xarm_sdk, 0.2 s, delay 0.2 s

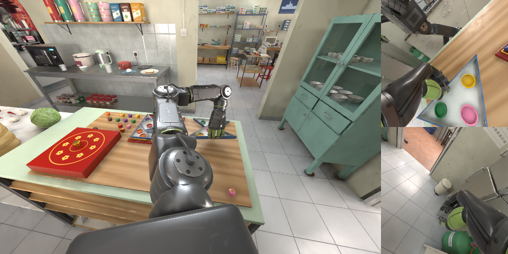R 288 -444 230, 0 0 -100, 97 -25 0, 15, tips 15 32 125, 21 62 125, 4 62 125, -12 62 122, -27 64 109. L 229 561 103, 0 0 -100, 46 89 0, 0, tips 17 -41 124, 22 -55 125, 4 -51 125, -13 -46 121, -28 -50 109. Base. Head 80 37. Camera 34 86 546, 14 78 -61, 98 -18 0
right.set_servo_cartesian([287.7, -444.3, 229.8, -179.8, 0.0, 75.3])
right.set_gripper_position(133)
right.move_thumb(15.0, 31.7, 124.6)
right.move_index(21.0, 61.6, 125.1)
right.move_middle(4.0, 62.0, 125.1)
right.move_ring(-12.5, 62.2, 121.9)
right.move_little(-27.3, 64.4, 109.5)
left.set_servo_cartesian([229.3, 561.0, 103.2, -179.9, -0.3, 152.8])
left.set_gripper_position(0)
left.move_thumb(16.7, -41.2, 123.9)
left.move_index(21.5, -55.1, 125.2)
left.move_middle(3.7, -50.7, 125.3)
left.move_ring(-12.6, -46.4, 120.8)
left.move_little(-28.0, -49.9, 109.2)
base.move(0.0, 0.0, 0.0)
head.move(79.9, 37.5)

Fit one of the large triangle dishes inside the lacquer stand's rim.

right.set_servo_cartesian([287.9, -444.3, 229.7, -179.8, 0.0, 75.3])
right.set_gripper_position(130)
right.move_index(21.0, 62.3, 125.3)
right.move_middle(4.1, 61.2, 125.6)
right.move_little(-27.3, 64.3, 109.5)
left.set_servo_cartesian([229.6, 561.0, 140.5, -179.9, -0.4, 152.8])
left.set_gripper_position(3)
left.move_thumb(17.7, -72.3, 106.9)
left.move_index(19.5, -37.1, 117.2)
left.move_middle(4.7, -41.7, 120.3)
left.move_ring(-12.1, -44.3, 119.8)
left.move_little(-27.9, -49.9, 109.2)
base.move(-0.1, 0.0, 0.0)
